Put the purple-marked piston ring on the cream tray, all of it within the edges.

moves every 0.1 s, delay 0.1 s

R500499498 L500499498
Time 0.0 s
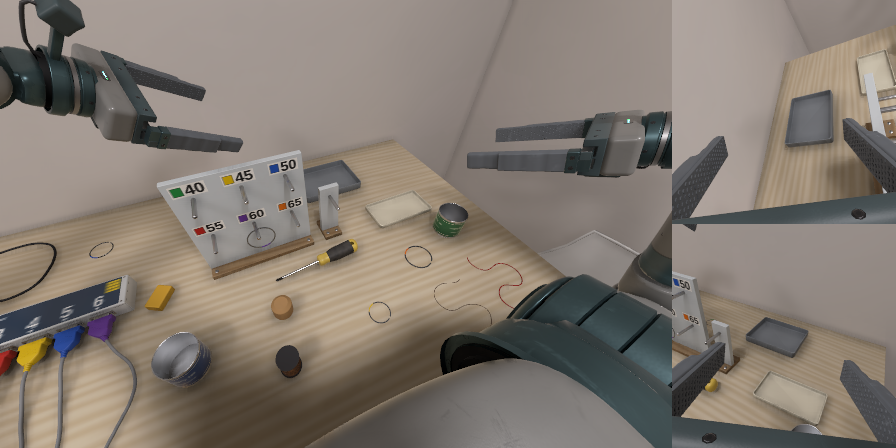C547 R566556348431540561568506573128e636609294 L448549361553550568559535428128e359561267

B500500494
B500500481
R500499499 L500499499 B500500463
B500500449
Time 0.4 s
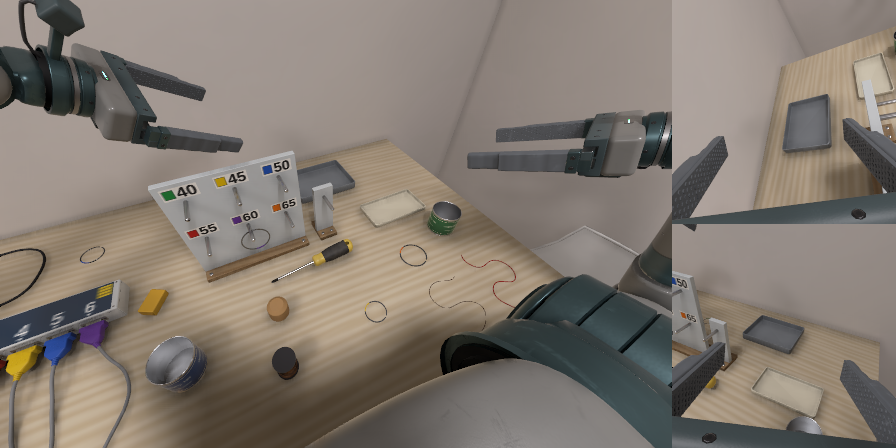C547 R566556348431540561568506573128e636609296 L448549361553550568559535428128e359561265

B500500441
B500500439
B500500444
B500500456
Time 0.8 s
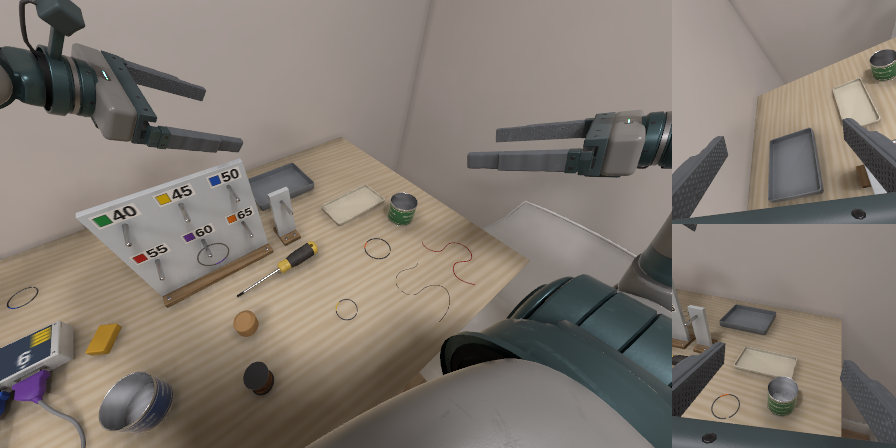C547 R566556348431540561568506573128e635609297 L448549361553550568559535428128e358561264

B500500473
hold
hold
hold
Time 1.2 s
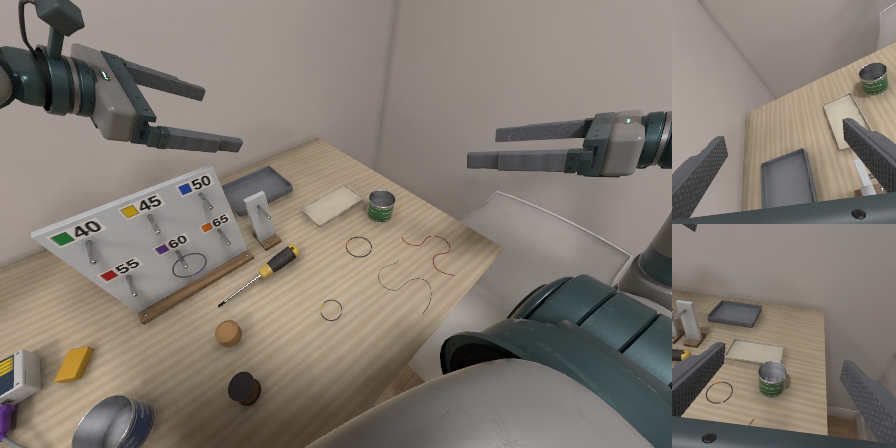C547 R566556348431540561568506573128e636608294 L448549361553550568559535428128e359561267

hold
hold
L503497490
L506495480499499500500
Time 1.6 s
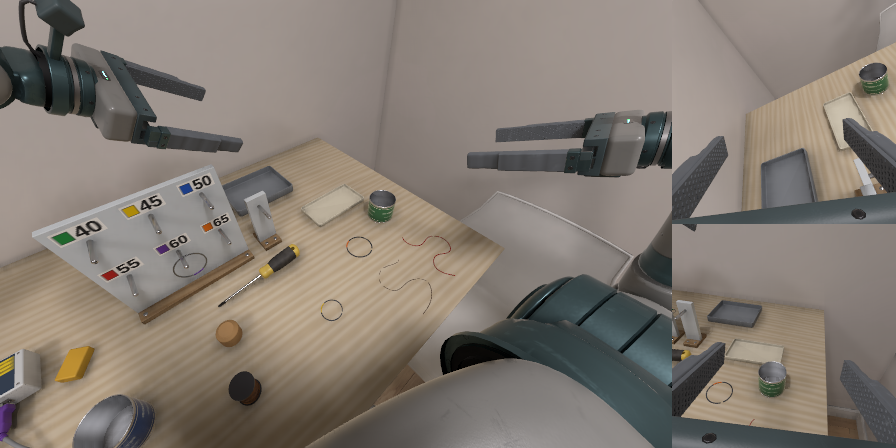C547 R566556348431540561568506573128e636609294 L448549361553550568559535428128e359561267

L511493465497496500500
L515491454494492499500
L517491449490487499500
L516493450488484499500
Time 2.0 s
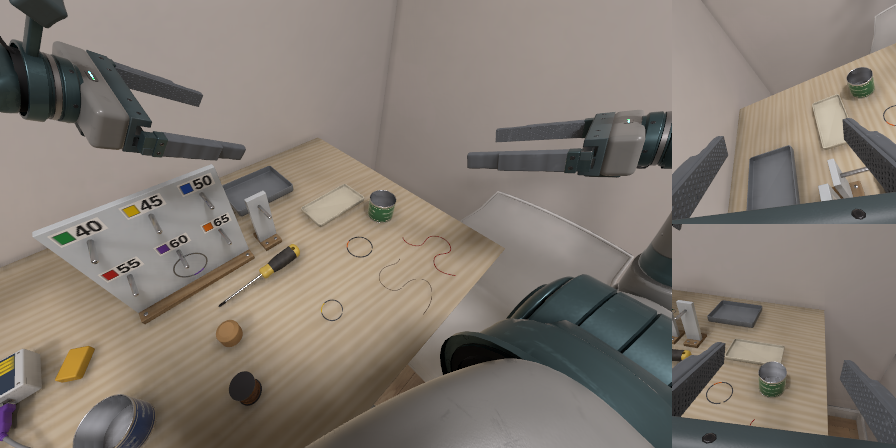C547 R566556348431540561568506573128e637609294 L452547348549553569564531430128e358558266

L514495454487482499500
L511497458487481499500
L509498461488480498500
L508500463489480498495
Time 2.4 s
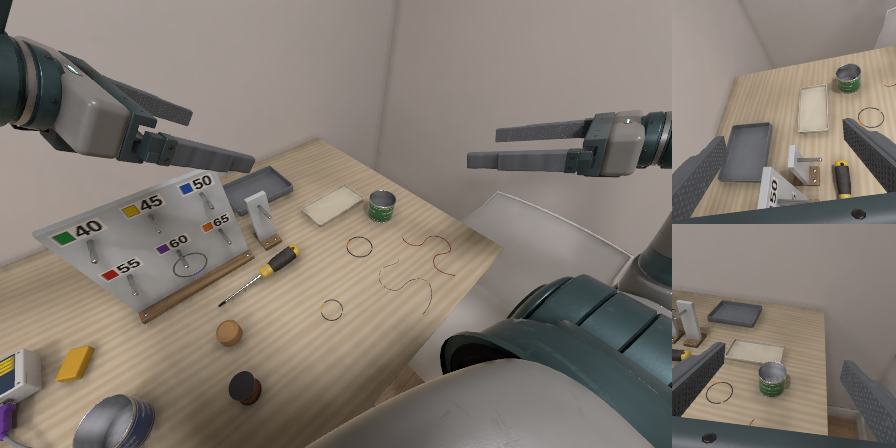C547 R566556348431540561568506573128e636609294 L457545332534563570579520443128e360544269

L507502465489479499500
L505505467490479499493
L503507470491479499500
L501508472492478499490e520455504
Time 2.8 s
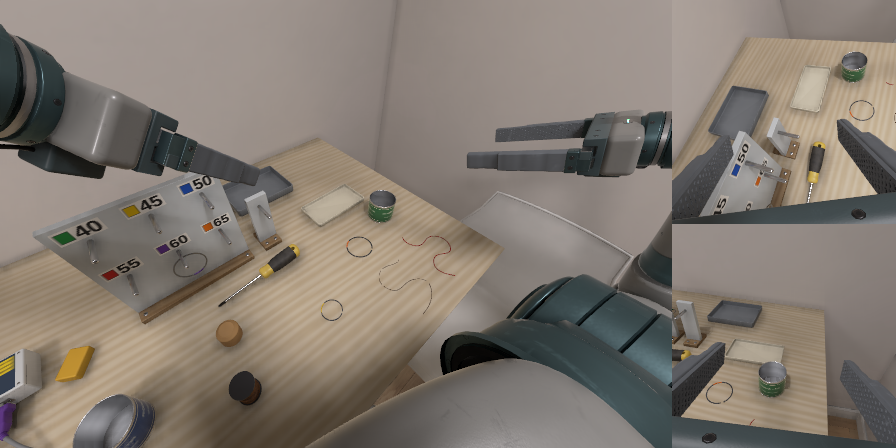C547 R566556348431540561568506573128e636608294 L460546321518571568592512463116e367529274

L499511474492478499500e520446495
L497513476493477499490e520446492
L495516479494477500500e520451492
L492519482495478500491e522461495
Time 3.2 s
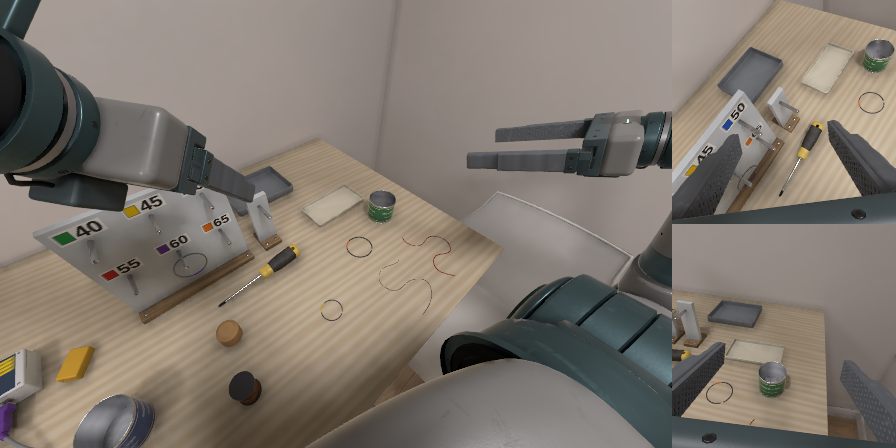C547 R566556348431540561568506573128e636609294 L459551312500577564599509489096e374511274

L490522486495477500500e521468498
L488525488496477500494e521472499
L485528491497477500500e521480503
L483530493498477501497e520489509
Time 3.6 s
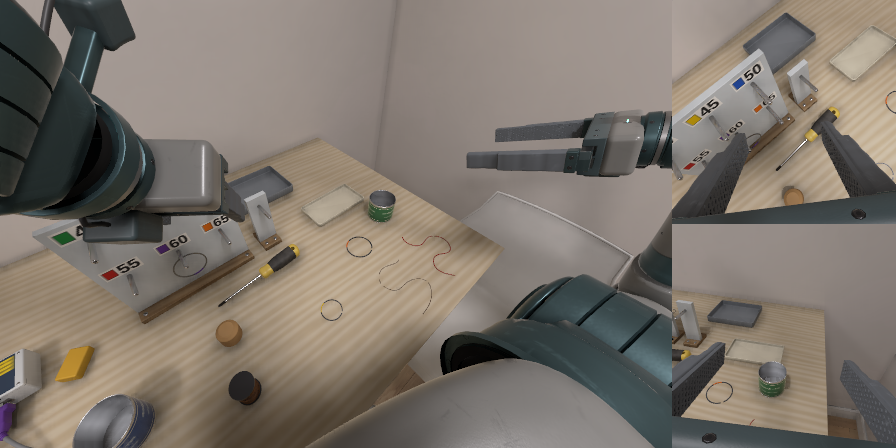C547 R565556348431540561568506573128e636608294 L456559308482580557598509517081e382498272

L481533496499477501500e520490510
L478536499500477502500e520494511
L475540502501477502500e517504516
L473544504501478502500
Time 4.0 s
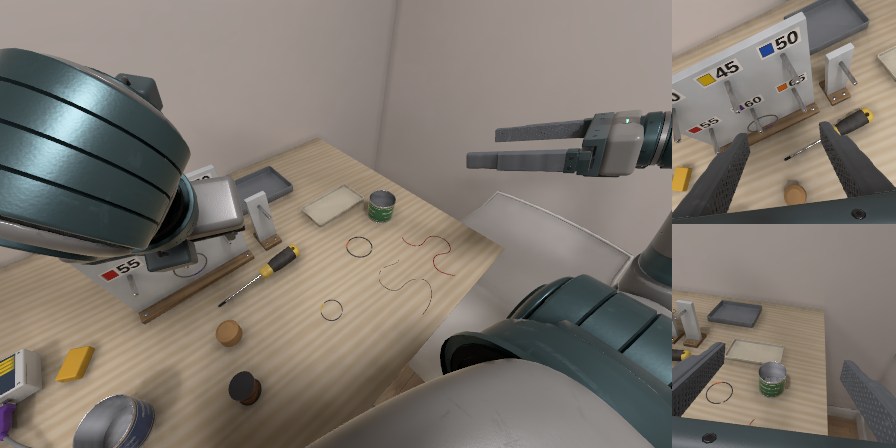C547 R565556348431540561568506573128e636608294 L449572307466580549589511545078e390494275

L472547506501481502500e508519520
L472547506501485502500e506515515
L476538505501491501500e501513509
L483526504501496501500
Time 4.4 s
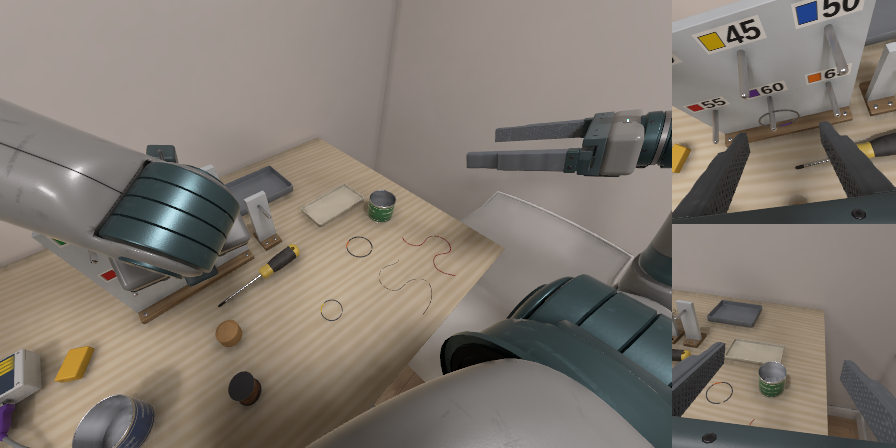C547 R565556348431540561568506573128e636608294 L439589309453579540576512564078e393499282

L491514502
hold
hold
hold
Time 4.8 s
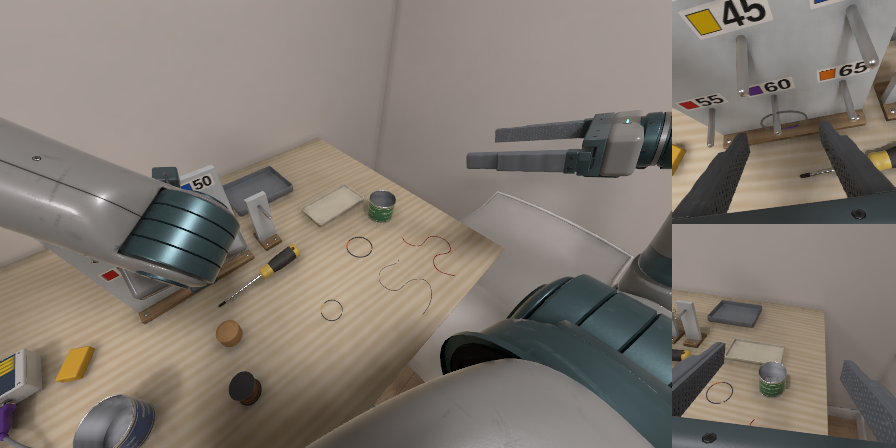C547 R565556348431540561568506573128e636609294 L436594311452578540575512565078e392503284

hold
hold
hold
L499498498
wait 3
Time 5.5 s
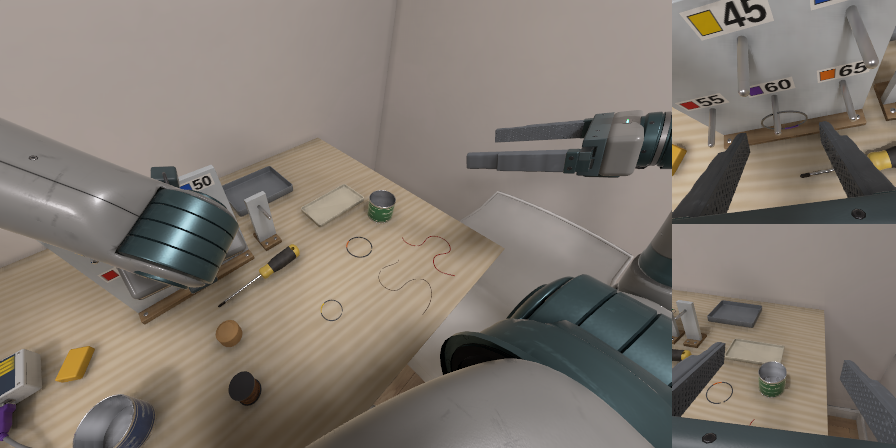C547 R565556348431540561568506573128e636609294 L435594310452578540575512565078e392503283

L495507503
L490514508500499500496
L487519511
L487519510500500499496
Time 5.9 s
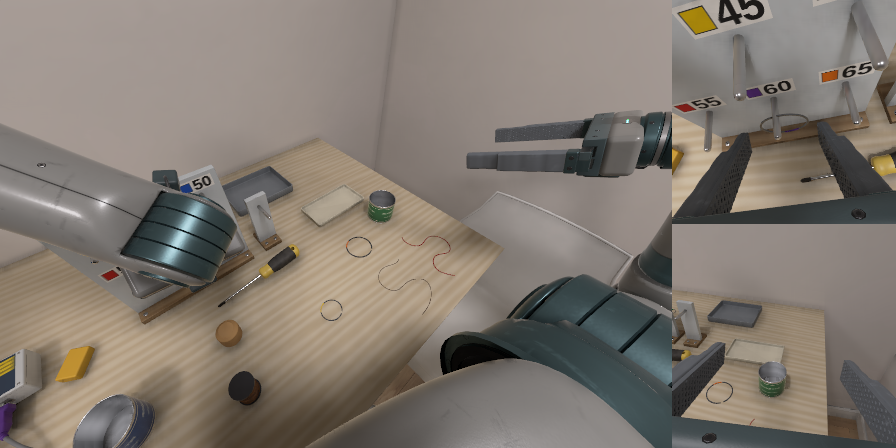C547 R565556348431540561568506573128e636609294 L433597312452578540574513566074e390505284

L490514508
L494510505501500500500
L497505502
hold
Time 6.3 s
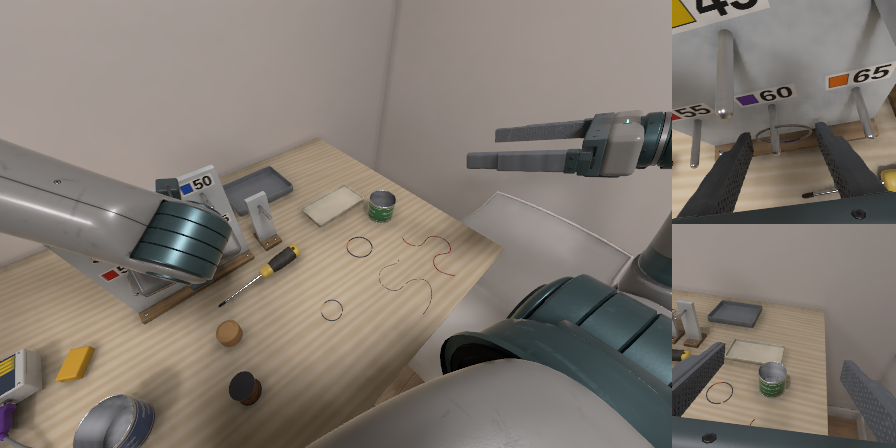C547 R566556348431540561568506573128e636609294 L430602315452578540574512566070e387511284

hold
L499499499500500500496
hold
L500499499500500500496
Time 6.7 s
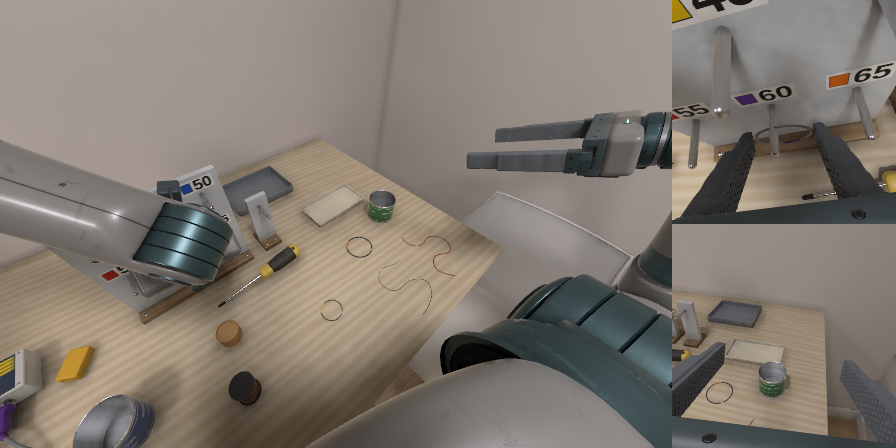C547 R565556348431540561568506573128e636609294 L430603316452578540574512566066e387511285

hold
L500499499500500500496
hold
L499499499500500500496
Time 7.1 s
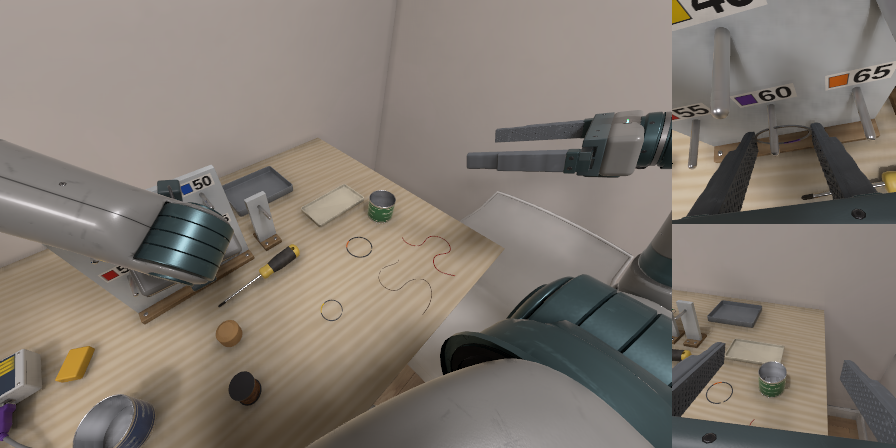C547 R565556348431540561568506573128e636609294 L430602316452578540574512566060e387511285

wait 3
L505496494
L510492489e510492503
L516487483500501500500e517486504
L521484479499502501500e521483505
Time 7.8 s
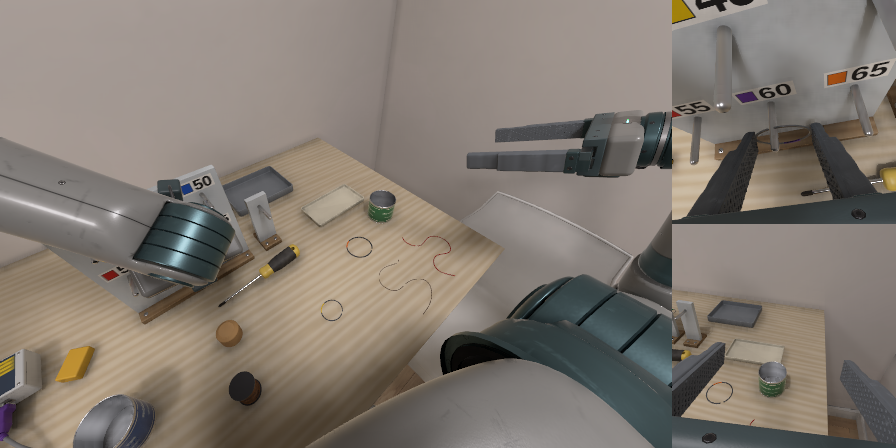C547 R566556348431540561568506573128e636609294 L432601314452578540574512566059e389510285

L528481477496508503500e528479506
L534479478491516506500
L541480491486527510500
L545483505482536514500
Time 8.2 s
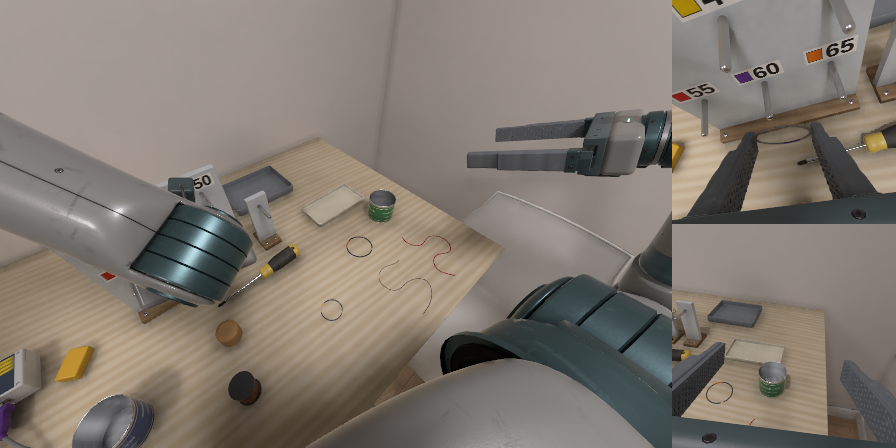C547 R565556348431540561568506573128e636608294 L441595307453578541580518558059e398503287

L545488520480541516500
L543491530480543517500e528496510
L541494536481544518500e525499510
L539495539482545518500e523501509
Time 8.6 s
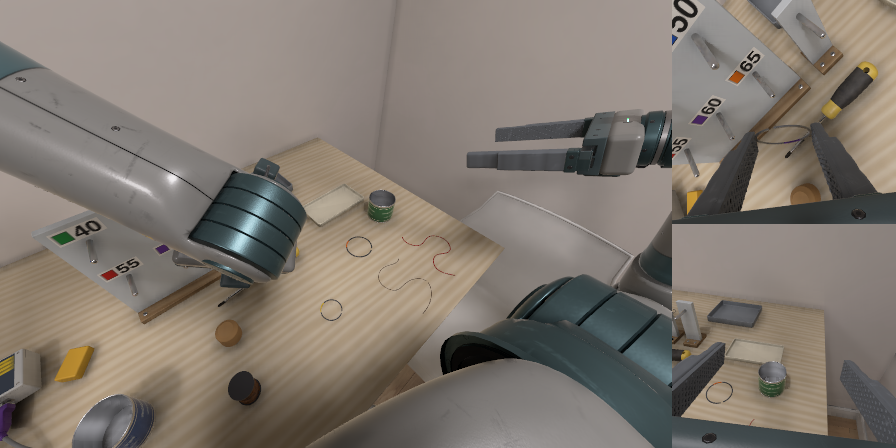C547 R565556348431540561568506573128e636608294 L457590312458580543590543509059e409499290

L537495542483545518500
L536495544484545518500
L534496546485545519500
L533496547485545520500
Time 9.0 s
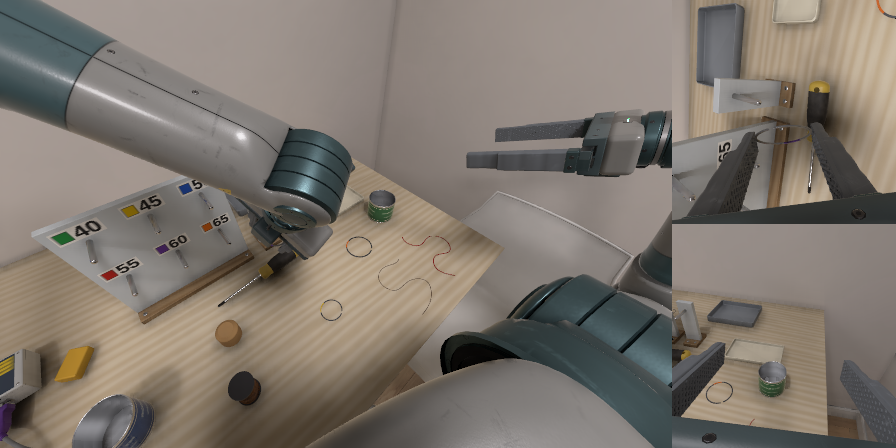C547 R565556348431540561568506573128e636608294 L471588327464581546567557452059e417499294

L530496549486545520500
L529496551487545520500e519506508
L526497553488546520500e518507508
L524498554489546521500
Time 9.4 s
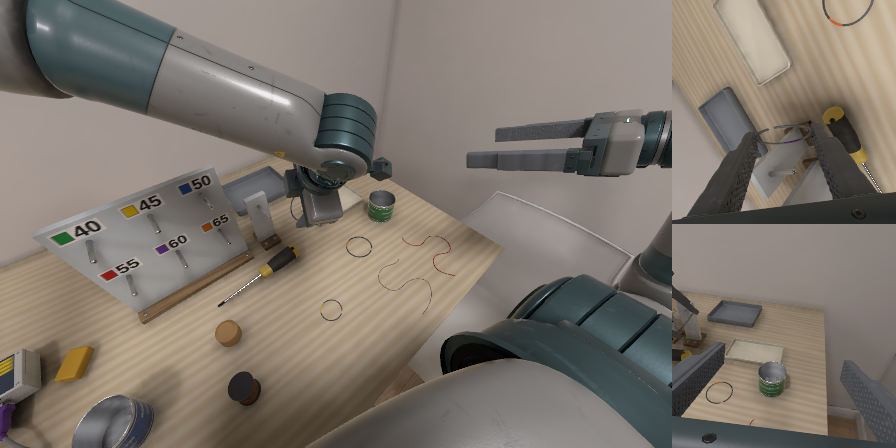C547 R565556348431540561568506573128e636608294 L482587345470582548515554417059e424502297

L522500555490546521500
L520503555490546522500
L519510553491546522500
L518518550492545522500
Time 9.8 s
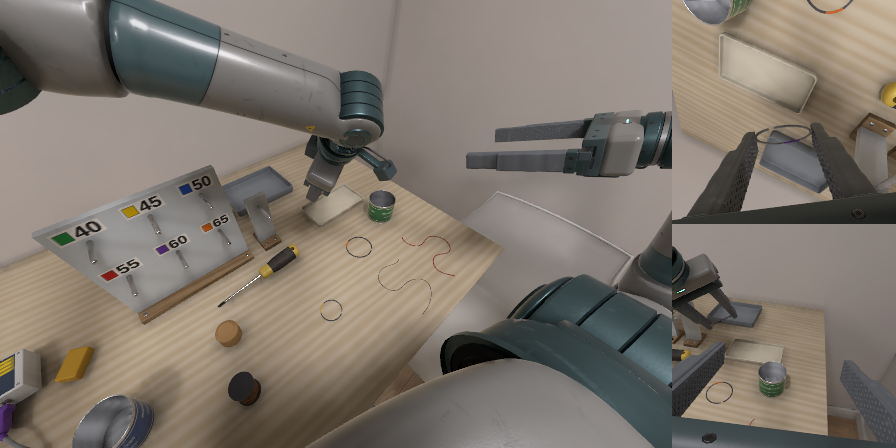C547 R565556348431540561568506573128e636608294 L491588364476583551455537419059e431506300

L516530541493544522500
L512538532495541521500
L507543519497532516500
L503542509498523511500
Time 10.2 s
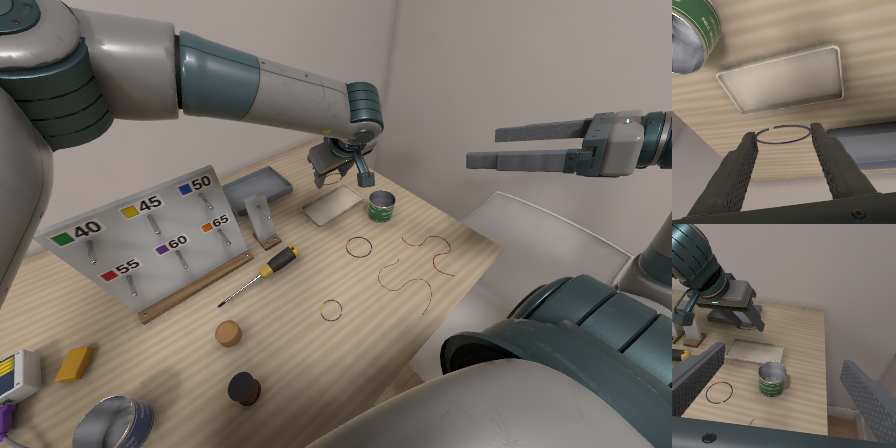C547 R565556348431540561568506573128e636608294 L497597380482582554412511454059e438515304

L501535503499513507500
L500526500
L500515499
hold
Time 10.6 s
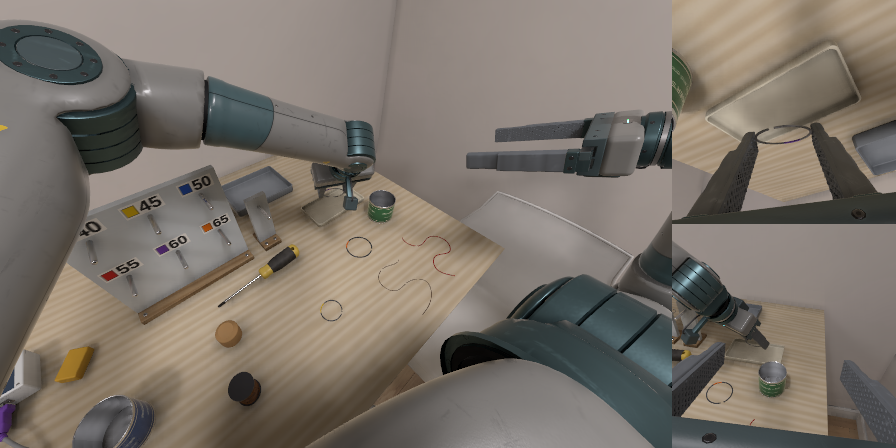C547 R565556348431540561568506573128e636608294 L498611383485582556404500473059e439523307

hold
hold
L499504499
L499509499e498513503
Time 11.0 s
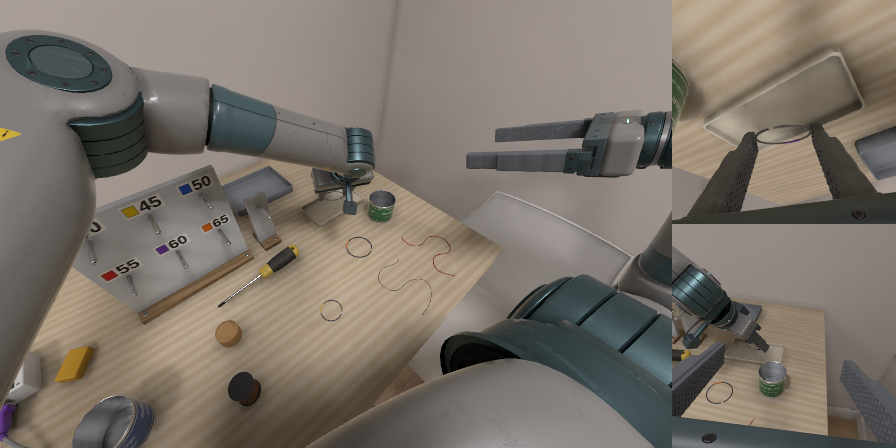C547 R565556348431540561568506573128e636608294 L498612383485582556404500473059e439524307

L499513499e497518504
L499512499500500500500e496520504
L499510498e498515503
L499507498
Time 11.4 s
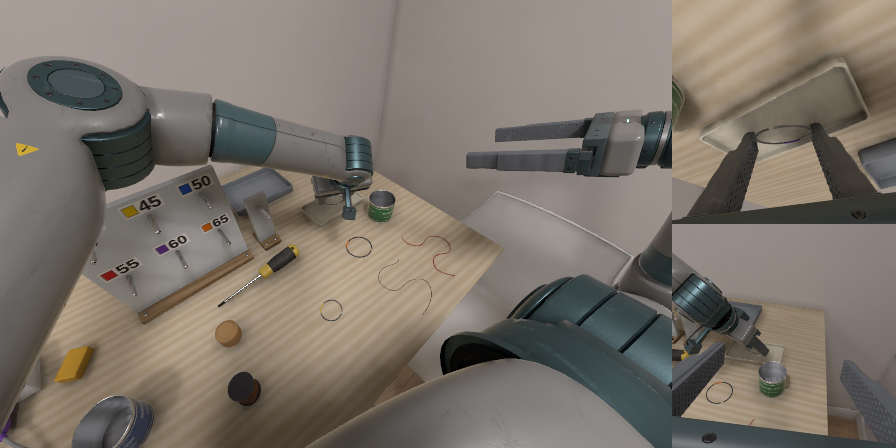C547 R565556348431540561568506573128e636608294 L498617383485582555404500474059e438528308

hold
hold
L500499499
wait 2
L500499499500500500510
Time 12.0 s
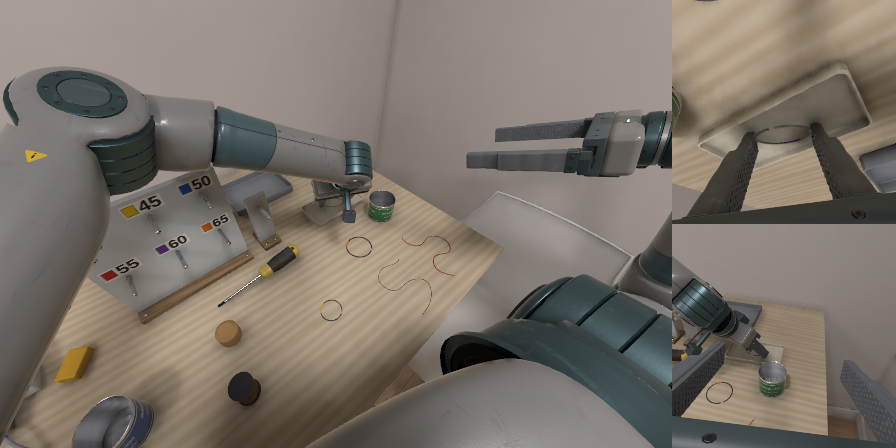C547 R565556348431540561568506573128e636608294 L498618383485582555404500473059e438530309

hold
hold
hold
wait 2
L500496498
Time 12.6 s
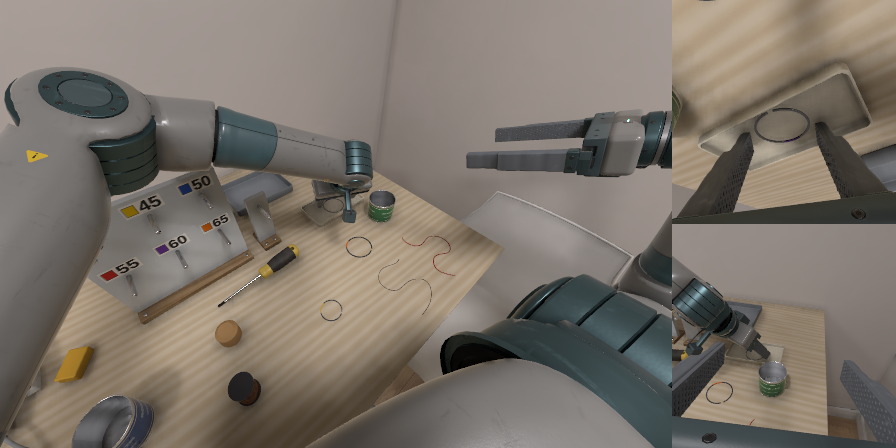C547 R565556348431540561568506573128e636608294 L498619383485582555404500473069e438531309

L500491497
L500482496
L501471494
L501462492500500500525
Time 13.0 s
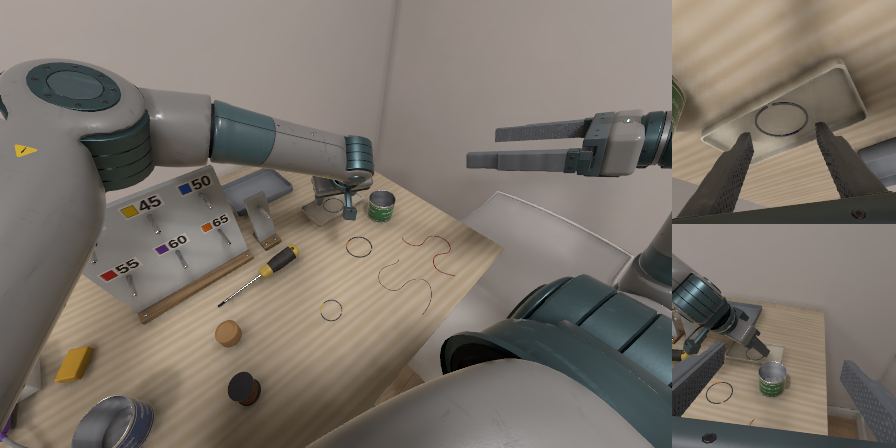C547 R565556348431540561568506573128e636608294 L498615382485582555404500473069e438529309

L502455490
L501457490500500500540
L501464492500500500533
L501476494
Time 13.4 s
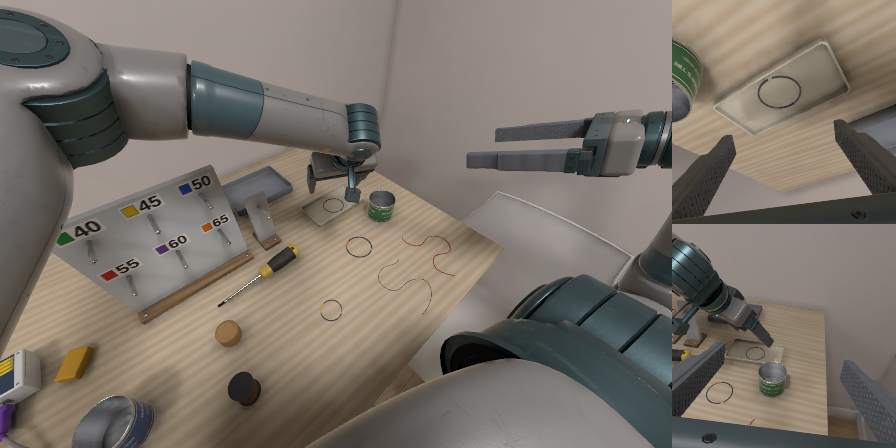C547 R565556348431540561568506573128e636608294 L499600379485582555404500474123e436520306

hold
hold
hold
hold
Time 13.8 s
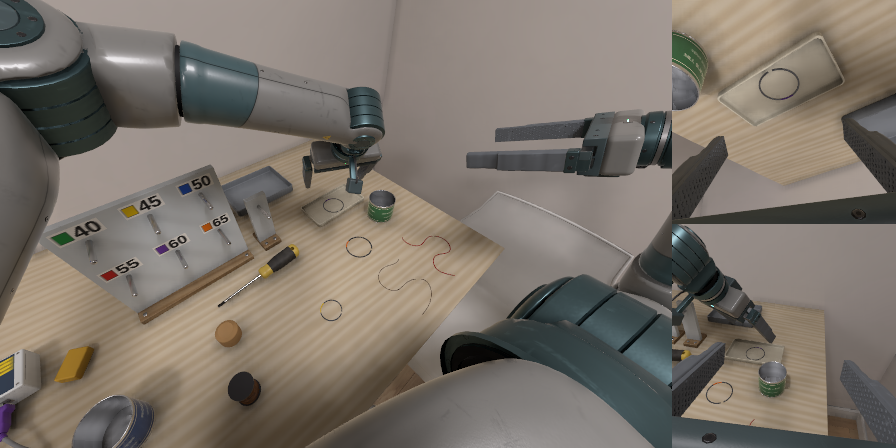C547 R565556348431540561568506573128e636608294 L499596378485582555404500474128e436516305

hold
hold
hold
hold
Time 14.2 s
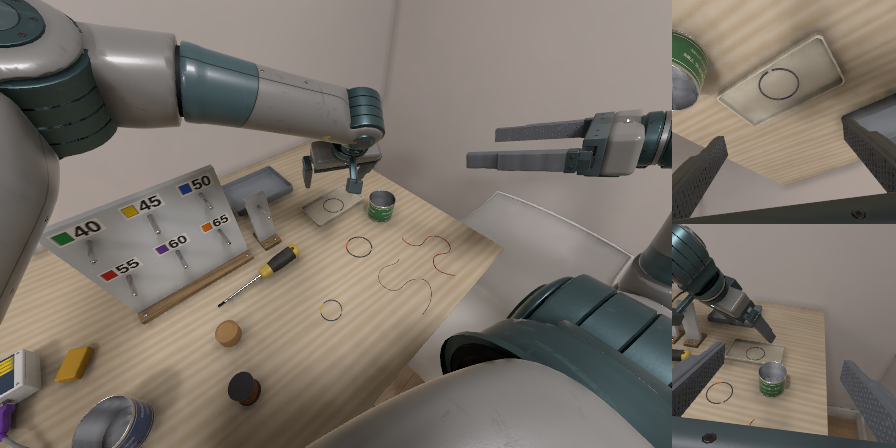C547 R565556348431540561568506573128e636608294 L499596378485582555404500474128e436516305

hold
hold
hold
hold
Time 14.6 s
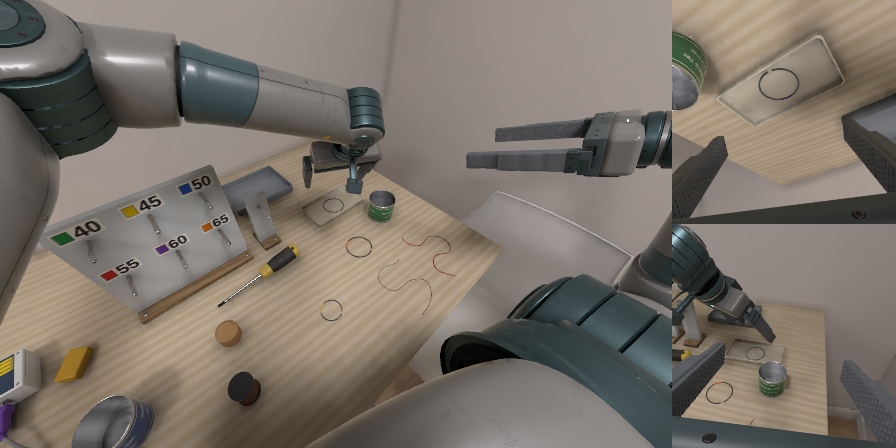C547 R565556348431540561568506573128e636608294 L499596378485582555404500474128e436516305

done
